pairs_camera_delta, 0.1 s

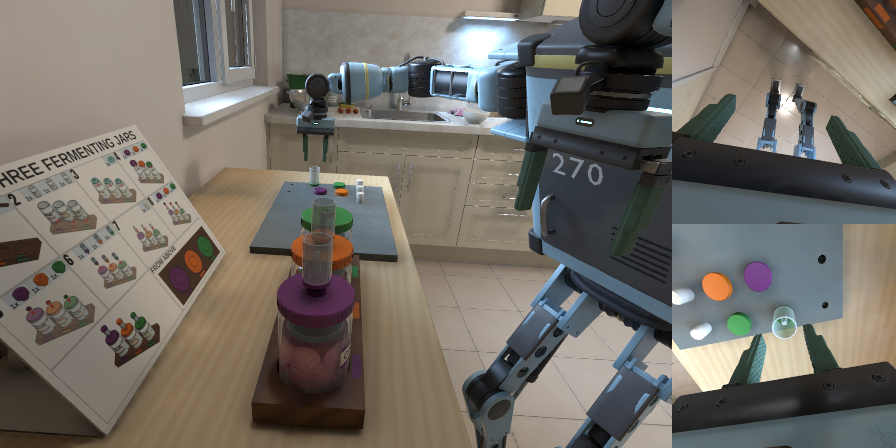R -65 -208 1143, -5 91 40, -100 -6 0, 46. L 259 -5 411, -5 91 41, -37 -40 84, 110. Base. Camera 396, 5 -91 -41

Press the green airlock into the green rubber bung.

R: position x=+0 y=+0 z=+0 rotation rx=+0.2 ry=+0.1 rz=+0.0 | L: position x=+0 y=+0 z=+0 | base forward=+0 left=+0 turn_left=+0.0
